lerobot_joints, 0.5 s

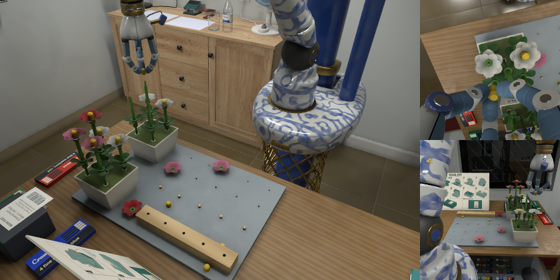R joints 17 27 -44 86 19 75 -110, 378 -353 1068, -1 1 -100, 67 74 0, 9, tips 0 -9 147, 14 9 147, -11 6 147. Torso joints 522. Base. Camera 968 263 1426, -67 -44 -60, -54 84 -1
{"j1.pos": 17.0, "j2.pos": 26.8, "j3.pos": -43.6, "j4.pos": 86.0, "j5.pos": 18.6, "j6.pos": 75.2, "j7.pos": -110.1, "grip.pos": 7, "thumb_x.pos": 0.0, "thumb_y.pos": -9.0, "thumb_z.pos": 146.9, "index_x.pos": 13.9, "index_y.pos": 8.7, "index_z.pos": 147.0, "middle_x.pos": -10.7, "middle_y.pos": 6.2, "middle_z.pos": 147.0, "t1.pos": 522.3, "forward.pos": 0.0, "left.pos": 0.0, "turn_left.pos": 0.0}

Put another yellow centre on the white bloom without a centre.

{"j1.pos": 18.6, "j2.pos": 29.5, "j3.pos": -41.6, "j4.pos": 90.8, "j5.pos": 20.5, "j6.pos": 67.8, "j7.pos": -112.1, "grip.pos": 0, "thumb_x.pos": 0.0, "thumb_y.pos": -6.5, "thumb_z.pos": 145.7, "index_x.pos": 10.3, "index_y.pos": 7.1, "index_z.pos": 145.7, "middle_x.pos": -7.2, "middle_y.pos": 4.4, "middle_z.pos": 145.4, "t1.pos": 522.4, "forward.pos": 0.0, "left.pos": 0.0, "turn_left.pos": 0.0}
